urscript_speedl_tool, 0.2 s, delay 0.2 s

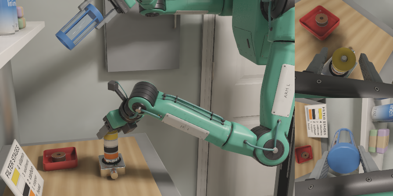R -153 37 928, -68 64 -37, -56 -77 -30, 56. L -121 396 982, -52 68 52, 71 0 71, 64. Camera 1387, 0 28 96, 100 1 0

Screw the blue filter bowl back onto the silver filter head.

speedl(in_tool([-0.017, -0.103, 0.053, 0.47, 0.02, -0.66]), a=5) # right
rq_move(148) # right
speedl(in_tool([0.018, 0.000, -0.103, -0.04, 0.00, 0.02]), a=5) # left
rq_move(150) # left
